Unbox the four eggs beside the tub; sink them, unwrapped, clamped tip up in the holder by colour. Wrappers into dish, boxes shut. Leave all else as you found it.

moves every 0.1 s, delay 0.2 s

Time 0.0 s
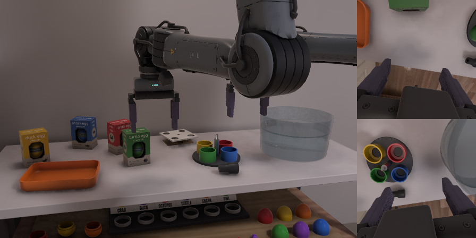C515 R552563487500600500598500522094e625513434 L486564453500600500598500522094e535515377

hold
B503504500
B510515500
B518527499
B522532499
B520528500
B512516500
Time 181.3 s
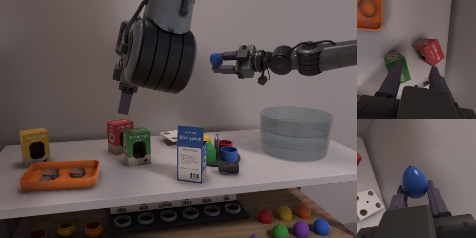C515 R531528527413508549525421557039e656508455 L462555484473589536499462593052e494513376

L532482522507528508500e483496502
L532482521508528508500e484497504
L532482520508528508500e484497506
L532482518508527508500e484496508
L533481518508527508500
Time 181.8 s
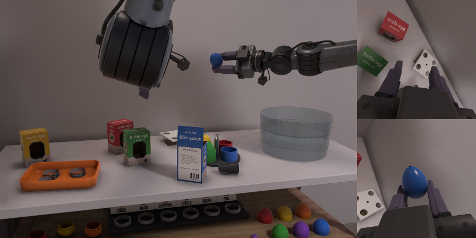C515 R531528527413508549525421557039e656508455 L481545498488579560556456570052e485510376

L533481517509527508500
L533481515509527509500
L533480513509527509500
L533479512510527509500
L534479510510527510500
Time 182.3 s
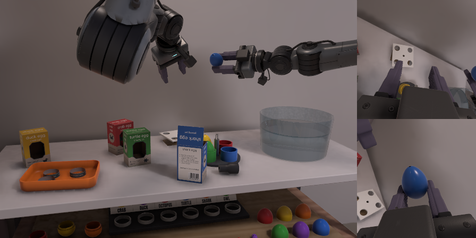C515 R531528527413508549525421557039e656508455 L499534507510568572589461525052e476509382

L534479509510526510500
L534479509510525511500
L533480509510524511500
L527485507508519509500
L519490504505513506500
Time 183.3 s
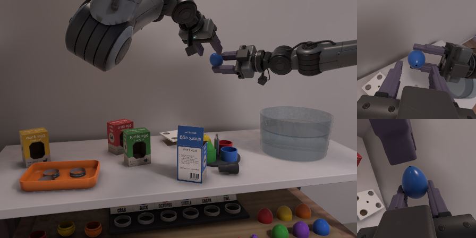C515 R531528527413508549525422557039e656508455 L527518515544556570587493451052e467506401

L503504505499500500500
L506507509
L508509513499501501500
L509511513499501501497
L508510512
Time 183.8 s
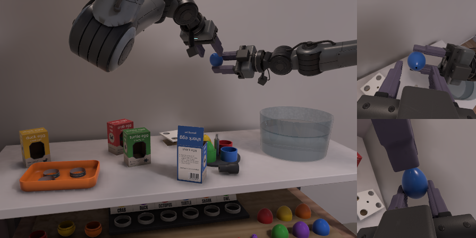C515 R531528527413508549525421557039e656508455 L528520517544557570587493451052e468507403

L506508509
R500500500 L503504505
L501501502500500500497
hold
L500500500500500500497
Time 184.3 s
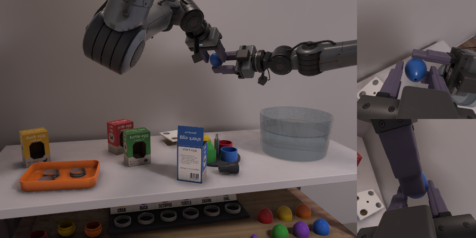C515 R531528527413508549525421557039e656508455 L532524523544558569587493450049e472508408

hold
L500501500500500500497
hold
L500500499500500500497
hold
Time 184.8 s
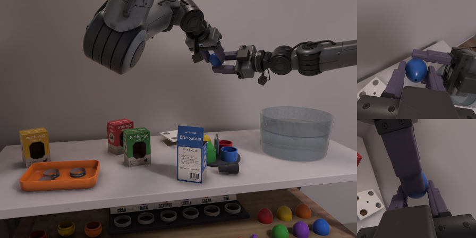C515 R531528527413508549525421557039e656508455 L532524523544558569587493450040e472508408

hold
hold
R500500501500500500515
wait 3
L500500500
hold
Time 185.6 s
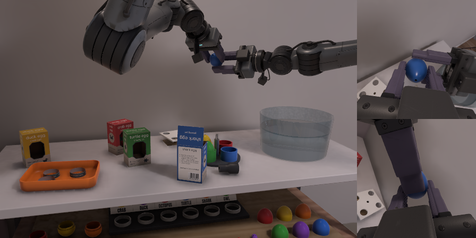C515 R531528527413508549524421557039e656508455 L532524523544558569587493451040e472508408

R504499497
R512499492
R521502484499500500510
R526506475496501500500
R522515466490502500500 L501504497498497500500
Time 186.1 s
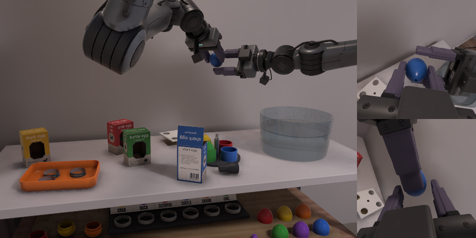C515 R533528527413508549525421557054e658507454 L532524523544558569587493450040e472508408

R511526456484503501500 L501511493495492499500
R501533451480504500500e505504471 L503519488491486498500
R493536449479503499500 L504528482487480498500
R490535450479502498500 L505532479484477497500
R487535449479502497500 L505534476482476497500
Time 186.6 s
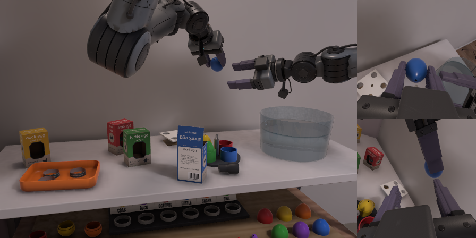C515 R542538506416520550527436572064e668507440 L532529520537563569592488462040e476510405

R486534449480502496500 L505532475481476496500
R486533449480502496500 L505531474480476496500
R486533448480502495500 L505531473480477497500
R486534449480502495500 L505530473480477497500
R484534451481502495500 L504530473479477498500
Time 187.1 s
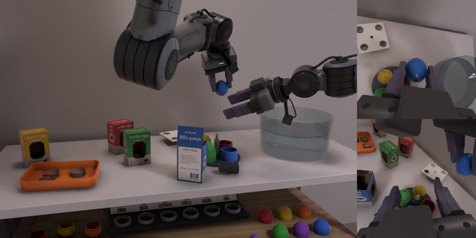C515 R536555481419540542528463589064e662511426 L535545508515580557597477506040e489515397

R483534455482501494500 L505530473479478498500
R483529464485501495500 L505531473479478498500
R487522475490501497500 L504533473479479499500
R492513486495500498500 L503531476482482499500
R497505496498500499500 L502526482487486500500
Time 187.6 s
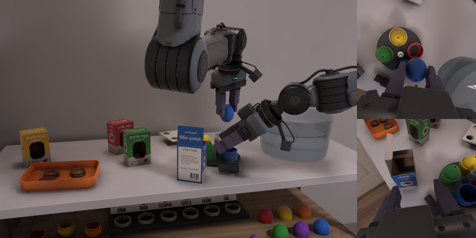C515 R527575453426562526530496595064e651514415 L538564492501598521580486558040e502517397

L500518490492491500500
L500507497
L500501499499500500500
hold
hold
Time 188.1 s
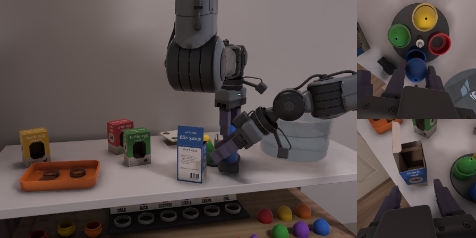C515 R525579449427564523530500595064e648514414 L539575484500600500565500576040e509517398

hold
R494505501 L499508501500500500495
R488511503500500500495 L498517501500500499500
R484513504 L498522501
R485514504 L499522500
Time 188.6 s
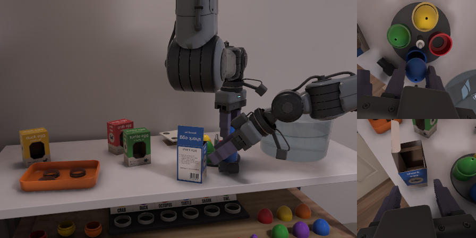C515 R523580450427564523530500595064e647515414 L539578484500600499565501576040e509517398

R487513504 L500517500500500500500
R488510504 L500511500
R493506502500500500495 L500505501
hold
R501500501500500499495
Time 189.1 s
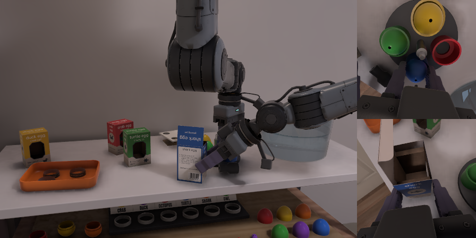C515 R516587452427564523530500595055e637516416 L538587484500600499565500576040e510517399

L499501501500500500510
R500500501500500500495
R500500500
R500500500500500500495
hold
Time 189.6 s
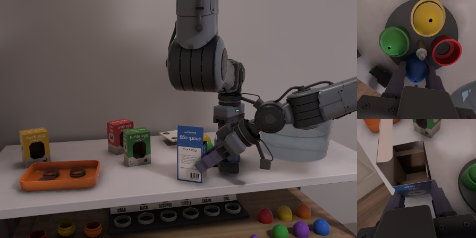C515 R516587452427564523530500595049e636516417 L538587484501600499565501576040e510517399

hold
hold
hold
L501490500
L500478500500501500515
L498468500502508499500
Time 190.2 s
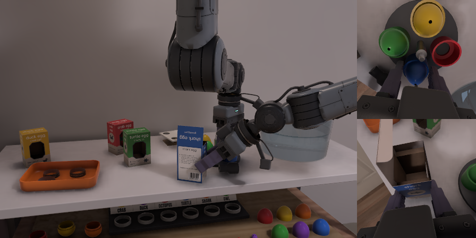C515 R516587452427564523530500595048e636516417 L538587484500600499565501576050e510517400

L496464501503516499500
L494469501504523499500
L493476503506528499500
L493483502507530500500
L493486503508529500500
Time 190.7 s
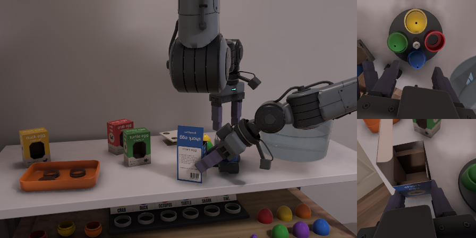C515 R516587452427564523530500595048e636516417 L536571484502600503580496560065e511517396

L493488504509528500500
L494489505511528500500
L495489505513528501500
R500498500 L495489506514527501500
R500490500501500500500 L495490506515526501500e496499489
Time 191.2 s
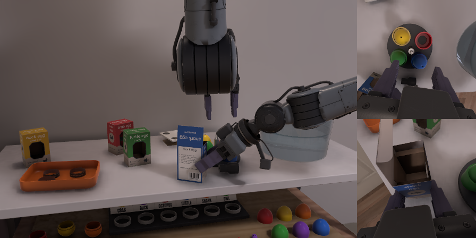C515 R516587452427564523530500595048e636516417 L532563487508598520600491502065e513517389

R501481502504499501500 L497491506516525501500e489499489
R503474507514497503500 L496490506518524501500e480498488
R505471512523495504500 L497489506519524501500e472497487
R507474514528495502500 L497490505518524503500e465495488
R509478516530496500500 L497489506518523504500e464493489
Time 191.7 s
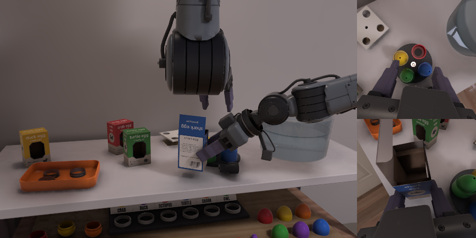C515 R517578454425559529527487595048e640516417 L530557490521588542588501453065e508516382

R510481517530497498500 L497489506519523506500e467492490
R511484517530498496500 L498490505519522508500
R512486518530500494500 L498490504518521511500
R513487519529501492500 L497490504517520513500
R513489521528502489500 L497491505516520515500
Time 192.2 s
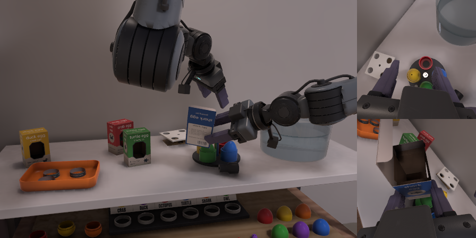C515 R522567463423538552519437575048e646515419 L529551493533574558559532426065e491512377

R514491524527503487500 L497492506516519517500
R514493528526505485500 L497492507516518519500
R516496533524507483500 L498492508515517520500
R519500542519510482500 L499491510513516521500
R523502551512514481500 L500491513511515521500
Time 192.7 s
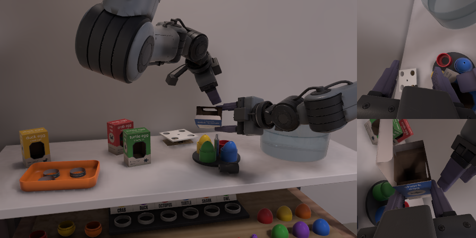C515 R530562476434523572502405532048e645516422 L527546496534566567514567427065e479508375

R525502556502517484500 L500493512509512518500e495501511
R525500558494519489500 L500496509506509512500e498502508
R524496558488517495500 L501498504503505506500e499501505
R520492557485514502500 L500499502
R514485553484509512500
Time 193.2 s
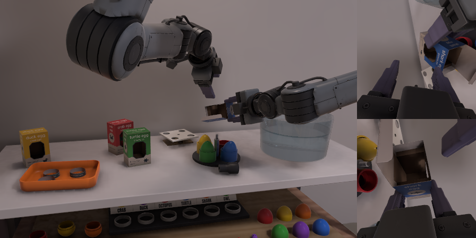C515 R542562505464532588482405527048e636517426 L527543501530564571476577440065e474508380

R508478548484504520500
R501471536486499524500
R493467524490496525500
R490472510493495521500
R490479502496495515500
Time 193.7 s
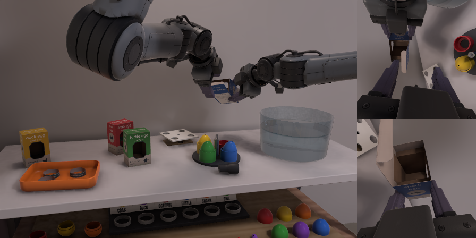C515 R547551531460545580513417554048e640516436 L528543502530564571475577441065e474508381

R493489499498497508500
hold
hold
hold
L504495508
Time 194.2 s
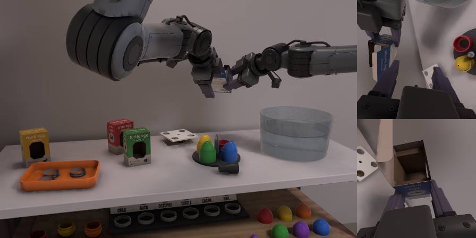C515 R543543532448541575525424560048e644515438 L527543501529564571475577441065e474508381

L508490517
L511487523
L511487525
L511491525
L510495523
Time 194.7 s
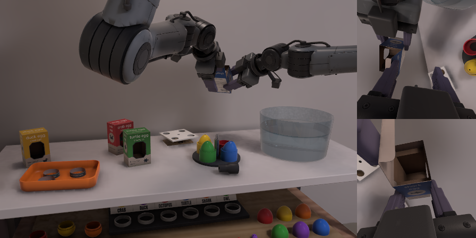C515 R543543532448541575525423559048e644515438 L530539508529564571476577441065e477510388

L508499519
L507501515
L505502511
L503503508
hold
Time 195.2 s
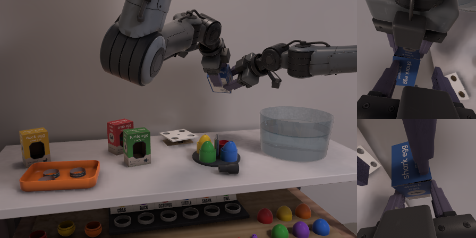C515 R543543532448541575525424560048e644515438 L536537520530564571475577441064e482513400

L500501502
hold
hold
L498496503500503498500
L495492505501506495500
L493490509502508492500
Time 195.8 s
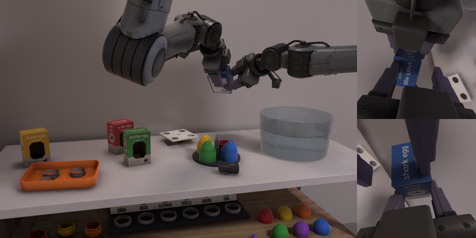C515 R544543533449542575525424560049e644515438 L536537521530564571475577441064e482513402

L495493510502510491497e494497513
L499498510501508493500
L503503509501504496500
L503503506
L502501502500500500497
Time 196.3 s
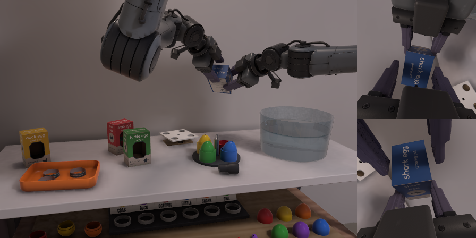C515 R543543532448541575525423559049e644515438 L534534525547557567477581447065e480512407

hold
L500500500500500500497
hold
L500500500500500500497
hold
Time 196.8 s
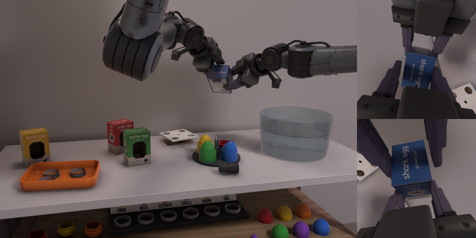C515 R543543532448541575525423559049e644515438 L535535527549556567478582447057e480512409

L500500500500500500497
hold
R500501499 L500499500500500500497
hold
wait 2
R500501500500499499516
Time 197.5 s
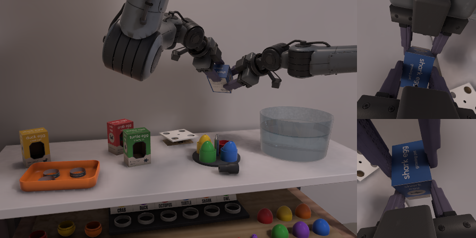C515 R543543532448541575525424560049e644515438 L535535526548557566477582447050e480512409

hold
hold
hold
hold
hold
R503498496
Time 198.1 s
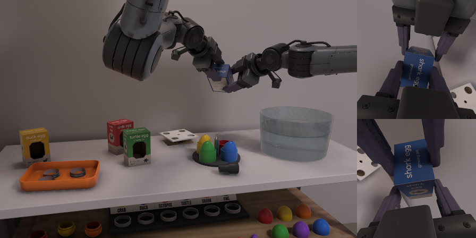C515 R543543532448542574524424560065e644515438 L535535527549557567477582447051e480512409

R507494490e511498495
R513490481502500500500e518497489
R518486474504500500500
R515490476510500497500 L496502500499497499500
R506499488518500493500 L489503501496493496500
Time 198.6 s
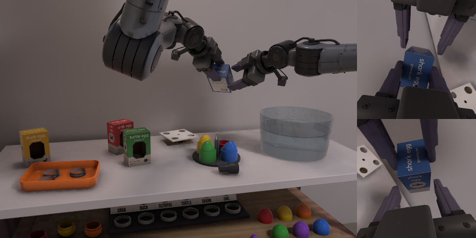C515 R547540526448540575524422558065e649514435 L535535527549557567477582447051e480511409

R498504497521500492500 L479505503492487493500
R496505501517501492500 L470508504488481491500
R498504502510501495500 L465510504486478489500
R499501501504501498500 L462510503486476488500e509503498
L462510503486475489500
